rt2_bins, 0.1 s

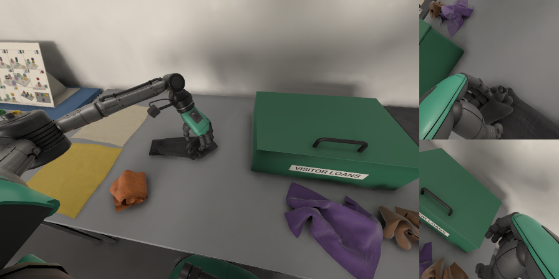R 427 -374 283, 0 0 -100, 98 21 0, 47, tips 15 16 124, 21 78 125, 4 78 125, -13 78 122, -27 80 109. L 482 223 41, 6 22 -97, 24 94 23, 46, tips 15 -16 124, 21 -77 125, 4 -77 125, -13 -78 122, -27 -80 109. Base. Head 19 40. Camera 141 27 479, 62 25 -74, 32 -95 -5

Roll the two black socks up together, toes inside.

0 128 128 128 128 128 128 131 128 128 128 128 128 128 128 128 128 128 128 128 128 128 128 128 127 134 131 127 128 136 128 128 128 128 128 128 128 128 128 128 129 128 128 129 128 128 128 128 128 128
